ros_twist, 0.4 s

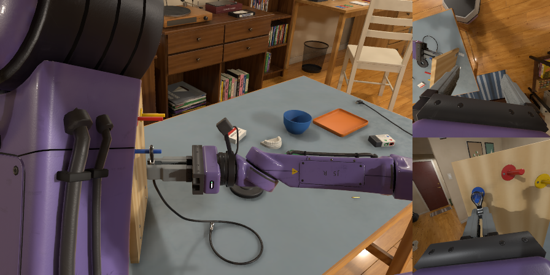R 547 121 1021, 18 98 0, 98 -18 0, 12. L 477 361 1283, 0 0 -100, 0 100 0, 94. Camera -12 167 1437, 82 -21 -53, -23 -97 4

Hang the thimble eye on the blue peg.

right_twist: {linear: {x: 0.002, y: 0.012, z: -0.006}, angular: {x: 0.00, y: 0.00, z: 0.00}}
right_gripper: {position: 0.000}
left_twist: {linear: {x: 0.000, y: 0.000, z: 0.000}, angular: {x: 0.00, y: 0.00, z: 0.00}}
left_gripper: {position: 0.094}
